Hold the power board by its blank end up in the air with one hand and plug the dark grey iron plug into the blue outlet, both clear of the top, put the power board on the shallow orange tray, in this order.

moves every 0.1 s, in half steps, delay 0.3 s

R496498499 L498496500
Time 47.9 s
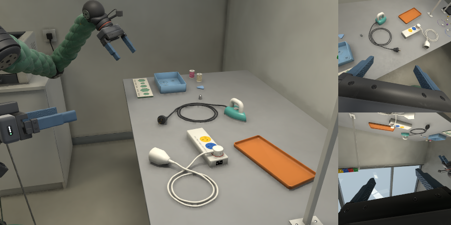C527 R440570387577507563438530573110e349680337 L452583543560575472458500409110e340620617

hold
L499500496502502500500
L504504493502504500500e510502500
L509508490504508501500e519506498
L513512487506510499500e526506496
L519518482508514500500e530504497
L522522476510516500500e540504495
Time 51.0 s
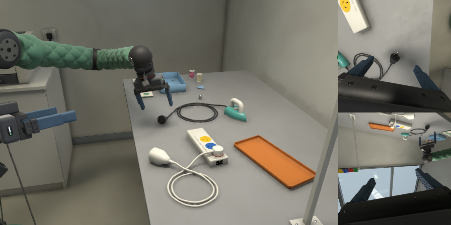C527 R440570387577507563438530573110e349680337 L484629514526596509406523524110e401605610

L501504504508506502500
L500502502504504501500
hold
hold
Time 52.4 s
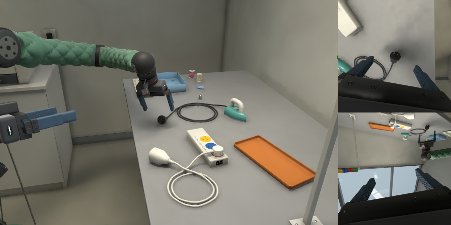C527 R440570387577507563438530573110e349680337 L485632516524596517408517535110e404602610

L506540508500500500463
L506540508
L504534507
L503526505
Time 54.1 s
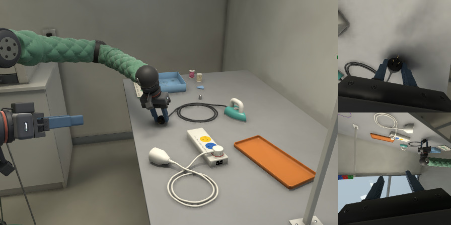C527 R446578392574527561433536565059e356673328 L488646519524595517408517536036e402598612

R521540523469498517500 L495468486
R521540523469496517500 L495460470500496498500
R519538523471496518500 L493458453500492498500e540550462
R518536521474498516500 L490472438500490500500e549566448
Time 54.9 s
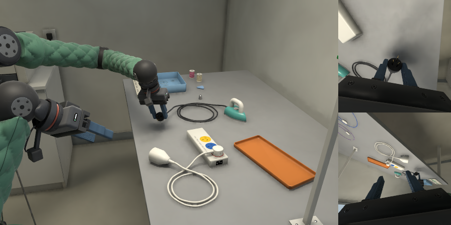C527 R456596403560568543421542545059e375657319 L486638507523596519406517530036e412609602

R520536521469496517500e556416470 L487496409500486500500e575506433
R520536521472496516500e556418478 L486500419500488500500e571488445
R519534523472496516500e557418487 L488510429500490500500e558486454
R517532523472496516500e555416492 L490522448500492500500e542484469
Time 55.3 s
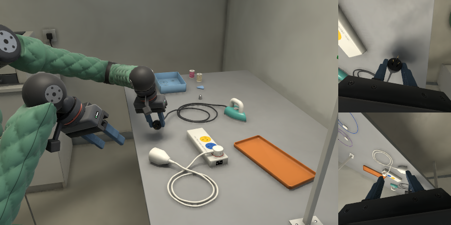C527 R461605408550582528415540533059e386639311 L484638489521595521404517521036e427618587

R516526518476498513500e548422495 L493530470e524482487
R511522515483498512500e538436497 L495528486e511484498
R508514510486498509500e531450501 L497518495498500500500e505486503
R503508505490500506500e520470503 L499508498e503490503
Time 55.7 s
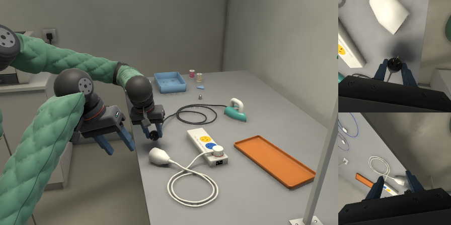C527 R465613413539591511410536523059e397622309 L482642476520595523402517514036e436614581

hold
hold
hold
hold
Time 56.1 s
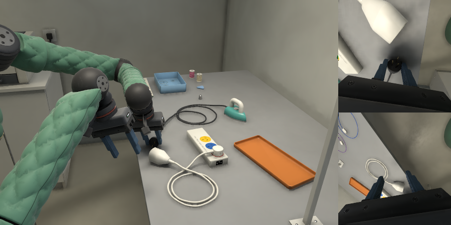C527 R467616415534594502408532520059e401614309 L482646475520595522402517514036e436611582

hold
R498496501 L498496501
hold
hold
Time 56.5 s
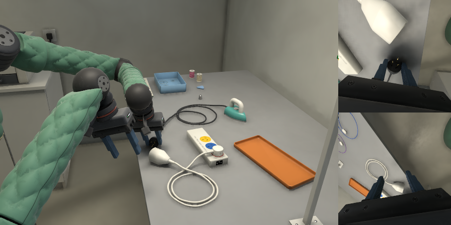C527 R467616415533594502407532520059e401615309 L482646475520595522402517514036e436611582

R496496499 L498498500500500500540
L498498500500500500540
L498498500500500500540
L498498500500500500540
L498496500500500500535
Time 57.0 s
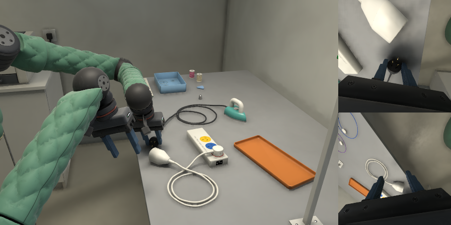C527 R467616415533594502407532520059e402614309 L482646475520595522402517514036e436611582

hold
hold
hold
hold
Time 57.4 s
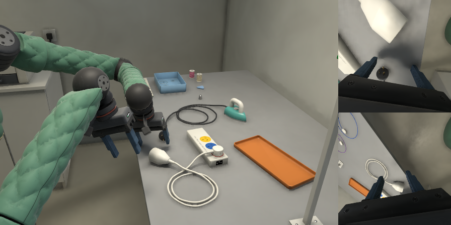C527 R467616415533594502407532520059e402614309 L482646475519596522402517514092e436611582

hold
hold
L496482499e507492496
L496460499e517468498
L502436499498498500500e525436506
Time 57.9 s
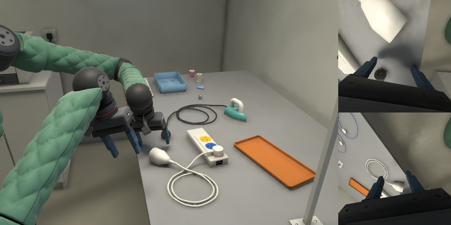C527 R467616415533594502407532520059e402614309 L482646475519596522402517514092e436611582

L508420500492498500500e523412514
R499498506 L521430507480494499500e499422533
R502502517500498502500e514486510 L536462513465490500500e470450548
R506506534499498506500e528460511 L547492517456488502500e452474555
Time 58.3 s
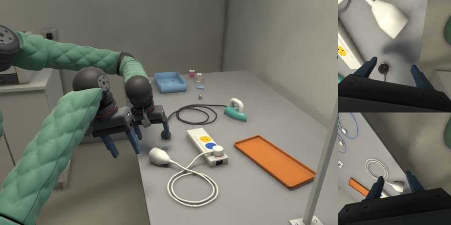C527 R467616415533594502407532520059e402614309 L483635475519596520402517513092e440599584

R509510547498500508500e540436515 L553500519454488502500e447490551
R513514567498500510500e551414526 L556500517452488501500
R517518578497500512500e558430553 L554500515452488501500
R517518586499500514500e558442569 L554498517453488499500
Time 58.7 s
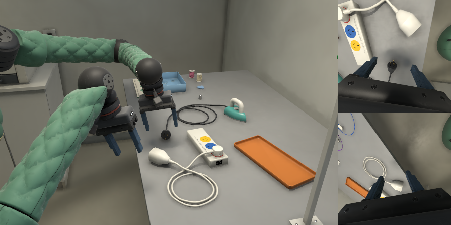C527 R469618422530595502406529519059e407607311 L492631478518598495402518500092e431590595

R518522590499500514500e555454581 L554498517453488499500
R520520591497500514500 L556496517453488499500
R518522590497500514500 L554496517453488499500
R518522590499500514500 L553496519453488499500
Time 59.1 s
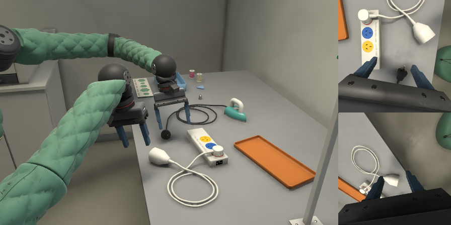C527 R473623439521598500404520519059e419592324 L504631482519591464402514486092e421585605

R518520590499500512500 L551496518457488500500
R518520589497500512500 L545494517461488501500
R517520584497500512500e530484601 L538494515467490500500
R515516575498500510500e525468586 L530494511474494498500
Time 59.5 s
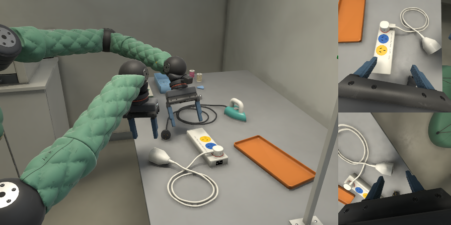C527 R477628459510599497402511518059e427592343 L515631485522576439404507474092e415581609

R512510562498500508500e519478578 L521496507480496497500
R508508545501498506500 L512496503488496499500
R504506534501498506500
R503502521
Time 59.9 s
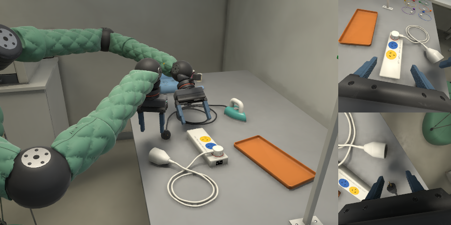C527 R481632475502600495402503518059e432587361 L522631488525562426405501468092e413581611

hold
hold
hold
hold
